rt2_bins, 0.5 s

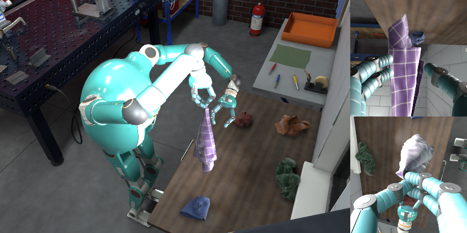R 455 -46 1243, 21 0 -98, -97 -13 -21, 0, tips 0 -3 142, 12 3 144, -12 4 145. L 480 111 992, -3 -85 -52, 100 -3 1, 44, tips 0 31 146, 12 -30 147, -12 -30 147. Base. Camera 769 -917 2078, -33 63 -70, 90 43 -4

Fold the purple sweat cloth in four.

0 128 128 128 119 129 168 255 128 128 128 128 128 128 128 128 128 124 130 128 128 128 133 166 128 128 128 128 128 128 128 128 128 128 128 128
